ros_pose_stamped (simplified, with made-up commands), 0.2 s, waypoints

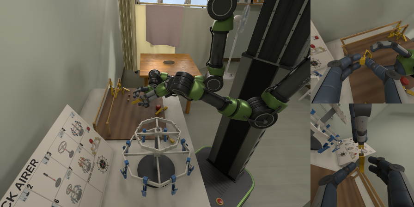R 454 -347 157, 93 33 18, 6 -59 80, 28, tips 0 -23 145, 12 22 147, -12 22 146. L 458 -291 200, 47 -66 -59, -86 -48 -16, 6, tips 0 13 145, 12 -11 147, -12 -10 146. Base. Camera 869 262 662, -53 -61 -58, -77 64 3
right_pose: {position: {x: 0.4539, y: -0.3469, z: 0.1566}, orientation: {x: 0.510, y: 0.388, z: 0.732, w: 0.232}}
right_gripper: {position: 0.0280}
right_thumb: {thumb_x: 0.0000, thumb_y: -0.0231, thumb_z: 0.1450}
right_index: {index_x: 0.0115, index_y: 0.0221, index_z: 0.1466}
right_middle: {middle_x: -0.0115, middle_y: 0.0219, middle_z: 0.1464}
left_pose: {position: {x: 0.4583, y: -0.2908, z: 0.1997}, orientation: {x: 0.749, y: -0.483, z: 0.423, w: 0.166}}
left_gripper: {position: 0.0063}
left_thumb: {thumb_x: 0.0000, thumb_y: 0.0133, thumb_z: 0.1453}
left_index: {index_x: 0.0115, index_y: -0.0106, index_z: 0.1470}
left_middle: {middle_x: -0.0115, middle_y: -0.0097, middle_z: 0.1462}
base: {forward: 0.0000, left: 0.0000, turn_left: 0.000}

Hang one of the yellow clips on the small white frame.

right_pose: {position: {x: 0.4318, y: -0.3474, z: 0.1495}, orientation: {x: 0.480, y: 0.436, z: 0.724, w: 0.235}}
right_gripper: {position: 0.0283}
right_thumb: {thumb_x: 0.0000, thumb_y: -0.0228, thumb_z: 0.1449}
right_index: {index_x: 0.0115, index_y: 0.0224, index_z: 0.1466}
right_middle: {middle_x: -0.0115, middle_y: 0.0212, middle_z: 0.1463}
left_pose: {position: {x: 0.4626, y: -0.2867, z: 0.2026}, orientation: {x: 0.764, y: -0.470, z: 0.413, w: 0.160}}
left_gripper: {position: 0.0000}
left_thumb: {thumb_x: 0.0000, thumb_y: 0.0069, thumb_z: 0.1426}
left_index: {index_x: 0.0115, index_y: -0.0047, index_z: 0.1446}
left_middle: {middle_x: -0.0115, middle_y: -0.0058, middle_z: 0.1447}
